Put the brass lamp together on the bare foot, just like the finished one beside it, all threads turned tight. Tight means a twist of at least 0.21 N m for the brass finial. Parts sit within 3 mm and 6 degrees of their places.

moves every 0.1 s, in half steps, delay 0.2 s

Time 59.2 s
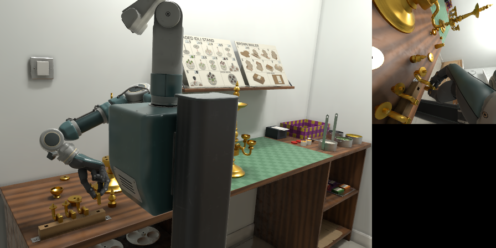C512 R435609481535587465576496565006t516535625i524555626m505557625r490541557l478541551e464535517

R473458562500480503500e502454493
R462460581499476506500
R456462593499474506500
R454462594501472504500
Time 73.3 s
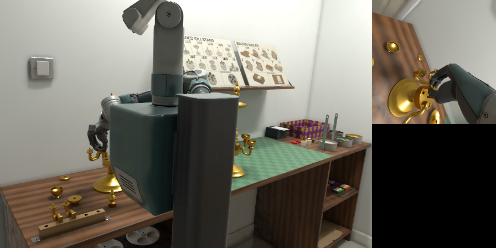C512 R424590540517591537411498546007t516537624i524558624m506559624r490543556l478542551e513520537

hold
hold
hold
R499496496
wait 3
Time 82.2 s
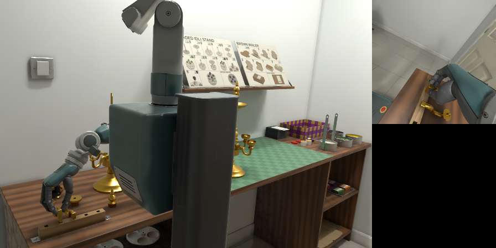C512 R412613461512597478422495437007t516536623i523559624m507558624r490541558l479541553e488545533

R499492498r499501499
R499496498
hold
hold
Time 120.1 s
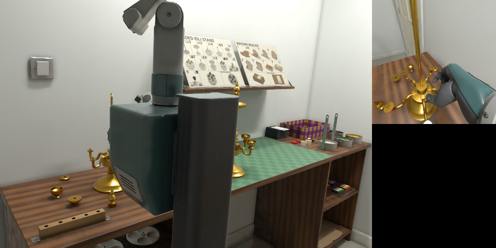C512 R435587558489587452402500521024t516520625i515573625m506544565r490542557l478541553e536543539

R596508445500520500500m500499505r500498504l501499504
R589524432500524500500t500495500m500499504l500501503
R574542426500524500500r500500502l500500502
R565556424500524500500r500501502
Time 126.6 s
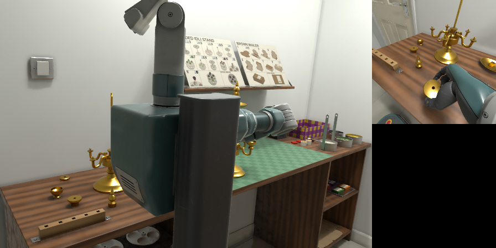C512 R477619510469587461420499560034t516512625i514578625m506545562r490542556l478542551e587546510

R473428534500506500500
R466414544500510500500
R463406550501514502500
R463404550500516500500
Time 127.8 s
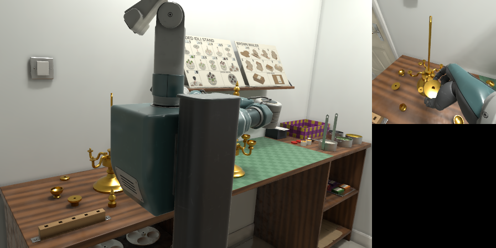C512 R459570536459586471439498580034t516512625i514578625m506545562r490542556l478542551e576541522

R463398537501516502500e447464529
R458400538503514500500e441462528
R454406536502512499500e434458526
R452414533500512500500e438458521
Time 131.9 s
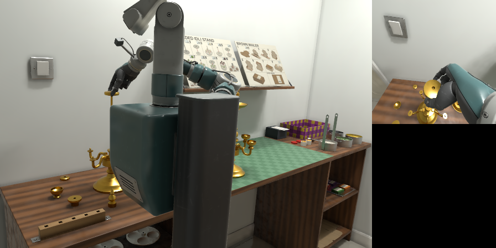C512 R431534549456588481456498590034t516512625i514578625m506545562r490543556l478542551e541523536

R496500495500476500500
R499498496501478502500
R503498495501476502500
R503498498501474502500
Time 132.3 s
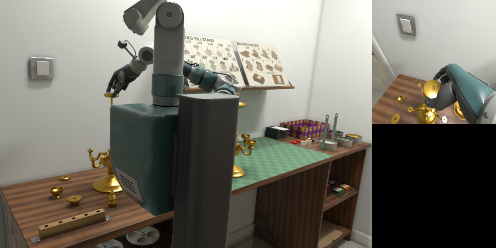C512 R430535549460588473442498581034t516512625i514578625m506545562r490543556l478542551e541525536

R503498500500474500500
R502500499502484499500
R499504496
R499522496
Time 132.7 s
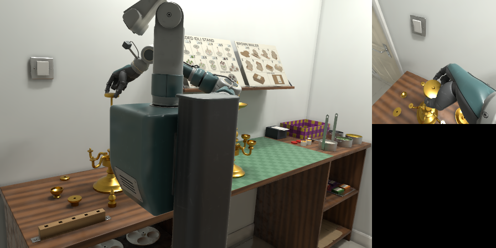C512 R431535549465588467428498569034t516512625i514578626m506545562r490543556l478542551e541527537

R500544497
R499574498e520526500
R500596497
R500606497
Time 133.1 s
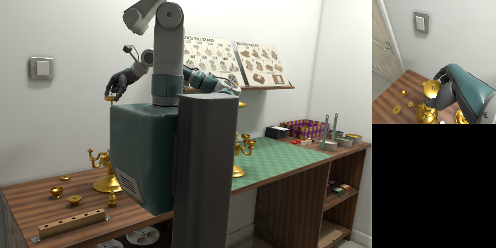C512 R431540549466588467426497567034t516512625i514578626m506545562r490543556l478542551e542530537

R500606497
R499606498
R500606497e512536499
R500606497e509532498
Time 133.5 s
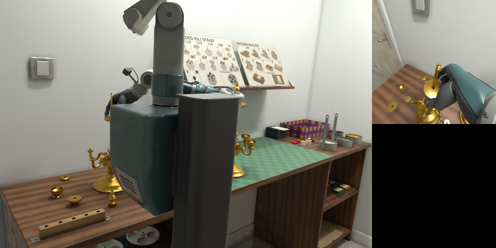C512 R431562549467588466426498567034t516512625i514578626m506545562r490543556l478542551e546537537

R499598498e506532498
R499570498e500524500
R500534497
R500510497
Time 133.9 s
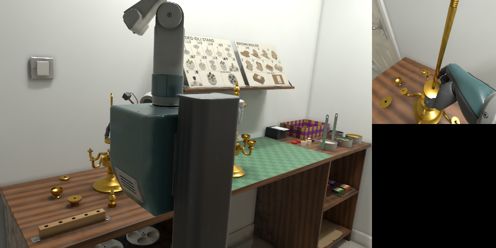C512 R431585549467588466426498567034t516512625i514578626m506545562r490543556l478542551e547545537

hold
hold
hold
Rt499516498i502485498
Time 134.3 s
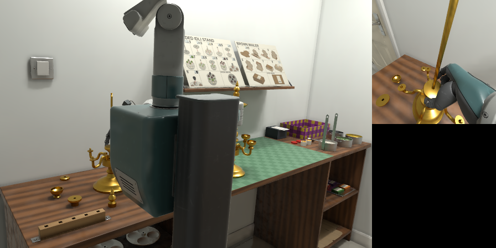C512 R431590549467588466426498567034t517512625i514578625m506545562r490543556l478542551e547546537

R500496497t500504500i501496500
R504494502t500499500i500501500
R510488510t500499500i500501500
R527476527t500499500i500502500
R543468545500502500500t500499500
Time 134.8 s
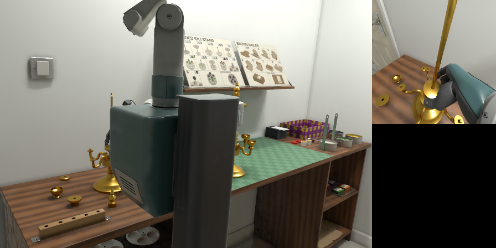C512 R431589549467588466426498567037t517510625i515580626m506545562r490543556l478542551e548546537

R554466559500514500500t499495500i500506500m500499504r500498502l500499501
R557466570500526500500t499497500m500499506r500499504l501498505
R559472576499534498500m500500506r500499503l500499504
R560480583497538500500m500500506r500499506l500499503e532490485
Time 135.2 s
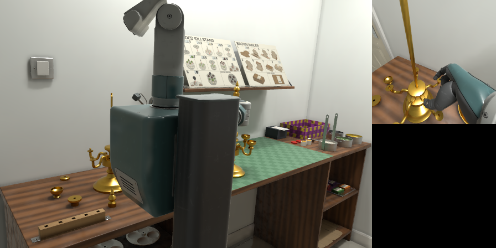C512 R440583560464588469431498572042t516507625i515584626m506544565r490541557l478541552e553545535

R561488584498538501500m500500506r500499505l500500502e529492488
R564496585500538500500t499501500r500499505e526496487
R565502583500540500500r500500502l501500502e520498490
R565506583500540500500r500500501
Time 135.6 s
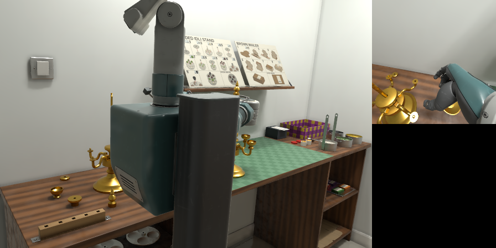C512 R453579579457587478452499588043t516507625i515586626m506544573r490540564l478540556e560543531

R566512581500538500500l500500502
R567520579500538500500
R566524578500540500500l500500501
R565528576500540500500
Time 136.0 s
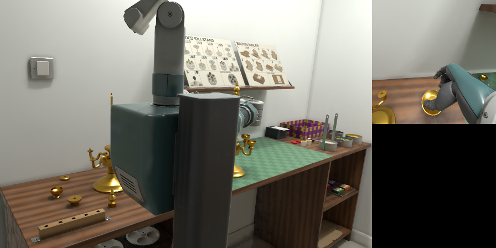C512 R467581597452587491479499598043t515507625i515586626m506544574r490540566l478540558e564543530

R564534575500540500500
R562538576500540500500l501499501e486504508
R559546576500538500500
R557550572500538500500
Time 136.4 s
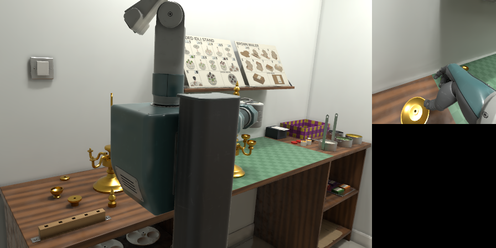C512 R481588614451587504508500600043t515507625i515586626m506544574r490540566l478540559e564545529

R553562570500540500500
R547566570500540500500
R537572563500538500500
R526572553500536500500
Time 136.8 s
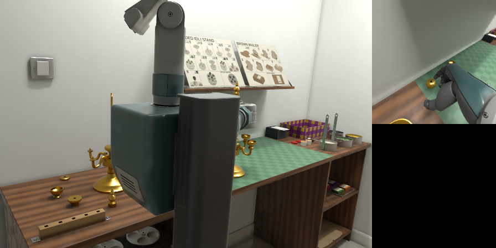C512 R494600631454587517536500593043t515507625i515586626m506544574r490540566l479539560e559547532

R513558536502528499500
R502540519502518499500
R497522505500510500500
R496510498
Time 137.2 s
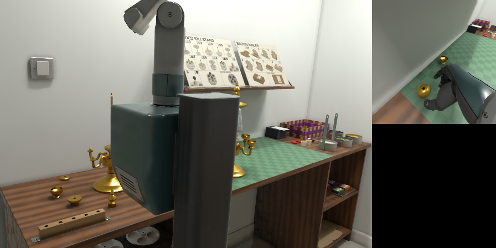C512 R499613642459587527555500583043t515507625i515586626m506544574r490540566l479539560e547554536

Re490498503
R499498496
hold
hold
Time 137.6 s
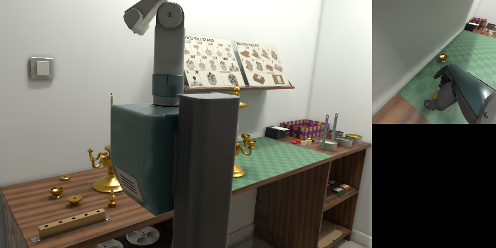C512 R498616643460587528558501582043t515507625i515586626m506544574r490540566l479539560e543555537

hold
R499486493503492500500
R500472487503482500500
R500458477500472500500
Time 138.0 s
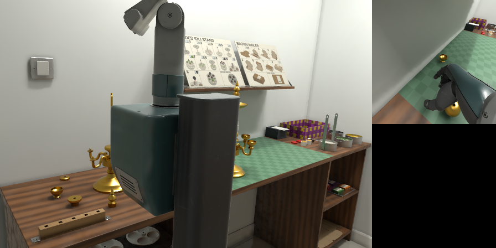C512 R498616643459587528557500582043t515507625i515586626m506544574r490540566l479539560e543554537

R497450467500464500500
R495444458502460499500
R493446452502460499500
R489448447500460500500
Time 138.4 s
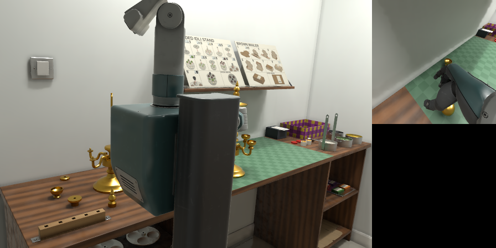C512 R498607638454587519538500592043t515507625i515586626m506544574r490540566l479539560e551551535

R487450444501462502500
R487452441501462502500
R486454440500460500500
R485456438500460500500
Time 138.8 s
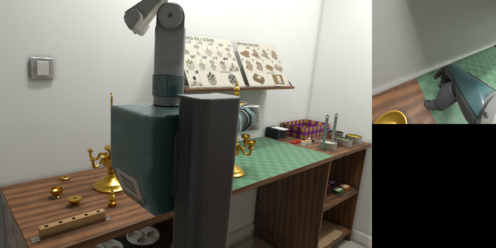C512 R495597627451587506511499599043t515507625i515586626m506544574r490540566l479539560e562548530

R482458435500460500500
R483460432500460500500
R481460431500460500500
R481462431500462500500
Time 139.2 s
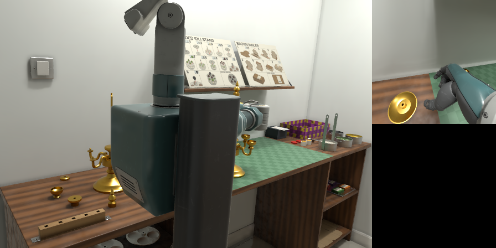C512 R492588614451587492483499598043t515507625i515586626m506544574r490540566l479539560e569546526

R480464429500462500500
R479466428500460500500e511492494
R478466426500460500500e509490495
R478466426500462500500
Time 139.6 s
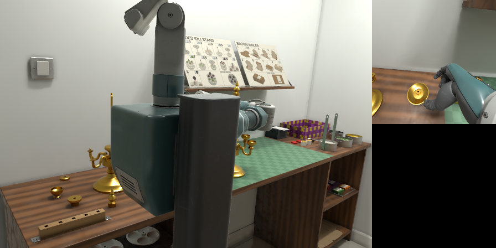C512 R488581599455587479456499590043t515507625i515586626m506544574r490540566l479539560e573545524

R479468425500462500500
R478470423500460500500
R477470422500460500500
R475472423500462500500
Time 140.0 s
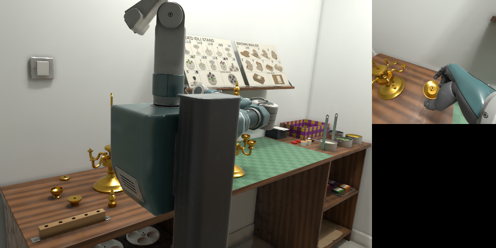C512 R484574583463587467432499574043t515507625i515586626m506544574r490540566l479539560e575544522

R475472420500462500500
R475472420500460500500
R475472420500460500500
R475474420500462500500
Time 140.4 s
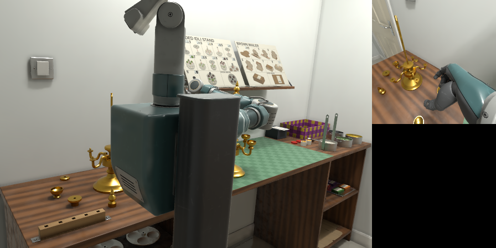C512 R479568567474587458414499552043t515507625i515586626m506544574r490540566l479539560e574543523

R476474417500462500500
R476474417500462500500
R476476417500460500500
R477476419500460500500
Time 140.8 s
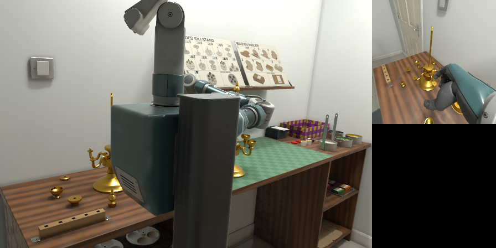C512 R474563550486587453403499526043t515507625i515586626m506544574r490540566l479539560e571543525

R477476419500462500500
R477476419500462500500
R480476419498462501500
R480476422497462500500
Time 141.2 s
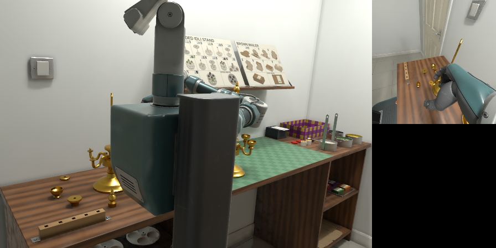C512 R470558534500587451400499498043t515507625i515586626m506544574r490540566l479539560e566543529

R479476425500462500500e460478516
R480476426500460500500
R483476432500462500500
R485482446500468500500
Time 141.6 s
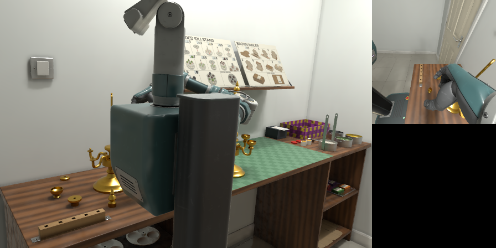C512 R466553518514587453405498470043t515507625i515586626m506544574r490540566l479539560e557541533

R489486460500476500500
R497492477500486500500
R500496490
hold
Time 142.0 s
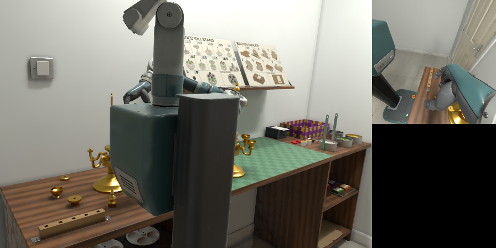C512 R463549508523587457413499450043t515507625i515586626m506544574r490540566l479539560e548538536

hold
hold
hold
R498500497
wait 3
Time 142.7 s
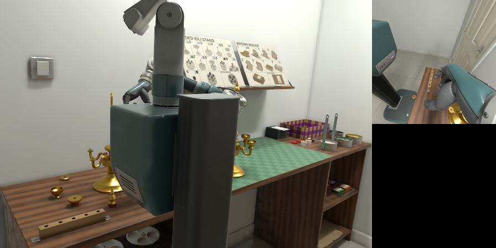C512 R463549508524587457414498449043t515507625i515586626m506544574r490540566l479539560e547538537

R500500497 B499498502
B496493510
B492485522
B488476534
B485468544
